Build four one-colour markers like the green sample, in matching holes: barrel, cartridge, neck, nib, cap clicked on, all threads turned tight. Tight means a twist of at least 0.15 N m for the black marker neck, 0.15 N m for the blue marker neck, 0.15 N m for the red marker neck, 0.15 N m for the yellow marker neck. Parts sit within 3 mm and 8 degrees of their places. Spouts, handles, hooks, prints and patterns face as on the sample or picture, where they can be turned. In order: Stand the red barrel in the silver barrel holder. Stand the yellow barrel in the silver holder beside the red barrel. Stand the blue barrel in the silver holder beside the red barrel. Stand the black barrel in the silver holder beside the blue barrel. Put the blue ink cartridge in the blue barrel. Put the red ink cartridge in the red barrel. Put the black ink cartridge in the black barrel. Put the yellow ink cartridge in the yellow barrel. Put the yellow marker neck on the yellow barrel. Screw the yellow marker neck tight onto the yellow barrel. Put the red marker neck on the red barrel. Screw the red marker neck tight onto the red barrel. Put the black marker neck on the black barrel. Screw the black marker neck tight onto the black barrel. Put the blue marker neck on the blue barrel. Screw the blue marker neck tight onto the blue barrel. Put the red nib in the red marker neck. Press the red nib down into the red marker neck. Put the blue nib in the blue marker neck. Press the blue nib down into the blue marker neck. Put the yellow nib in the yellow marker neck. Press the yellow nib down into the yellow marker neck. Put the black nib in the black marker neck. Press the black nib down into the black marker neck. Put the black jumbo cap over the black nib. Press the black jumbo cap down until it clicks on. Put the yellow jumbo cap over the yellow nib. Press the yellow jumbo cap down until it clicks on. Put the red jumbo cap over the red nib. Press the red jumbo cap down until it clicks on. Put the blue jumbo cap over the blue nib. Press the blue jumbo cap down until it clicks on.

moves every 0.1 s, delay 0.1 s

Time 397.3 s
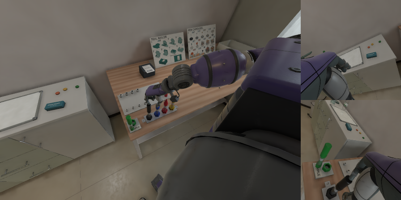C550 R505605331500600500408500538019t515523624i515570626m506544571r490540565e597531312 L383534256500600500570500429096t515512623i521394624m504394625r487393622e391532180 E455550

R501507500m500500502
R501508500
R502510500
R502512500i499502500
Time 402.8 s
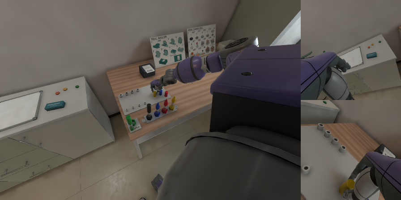C550 R510635382500600500434500575011t515529624i515565626m506543574r490540566e575540330 L383533256500600500570500429096t515512623i521394624m504394625r487393622e391532180 E455550

Rm500500497r500500497
R500496499t500513497i501488497m500500497r500500497
R500488499m500500497
R503478497m500500497r500500497
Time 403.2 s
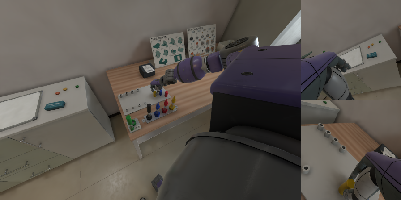C550 R511635381500600500434500575009t515530624i516563625m507544570r490540562e575540330 L383533256500600500570500429096t515512623i521394624m504394625r487393622e391532180 E455550

R508469491
R515466484501500500500i502487496m500500497r500501497
R522466478
R526468474t502512497m500500497r500501498
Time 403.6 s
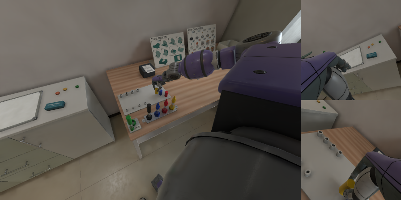C550 R514622378500600501434499575009t515530624i515564626m507544567r490541559e584535325 L383533256500600500570500429096t515512623i521394624m504394625r487393622e391532180 E455550

R527471471e536490465
R528472470m500501498r500501499e534493461
R529472469500500501500e533493456
R528474471
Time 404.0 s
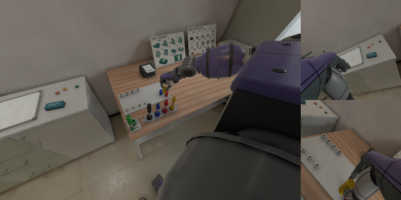C550 R526608365500600501434499575009t515530624i516563626m507544564r490542557e600529309 L384533256500600500570500429096t515512623i521394624m504394625r487393622e391532180 E455550

R527481472
R521489478499499500500
R514500486
R508505493
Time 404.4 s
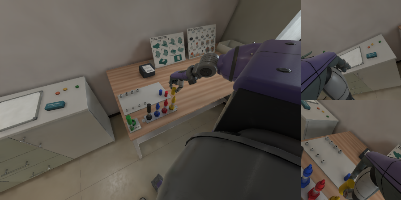C550 R537600354499600502434498575009t515530624i516563626m507545563r490542556e609525292 L383534256500600500570500429096t515512623i521394624m504394625r487393622e391532180 E455550

hold
hold
hold
R500506500
